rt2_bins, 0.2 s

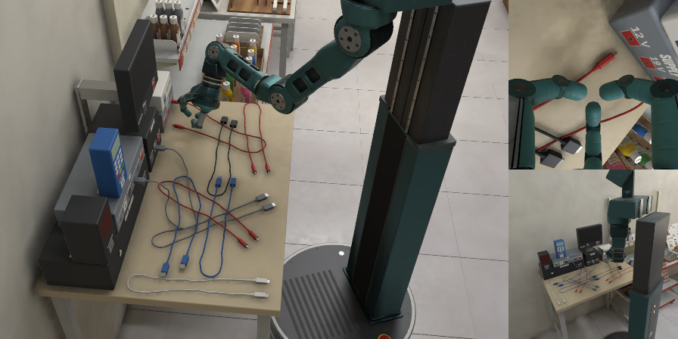R 425 -384 46, 37 -27 -89, -15 -96 23, 17, tips 0 -17 136, 14 8 136, -14 8 137. Base. Camera 654 1071 1220, -21 -69 -69, -96 28 1

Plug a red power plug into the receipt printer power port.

0 144 121 117 128 128 128 225 128 128 128 128 128 128 128 128 128 128 128 128
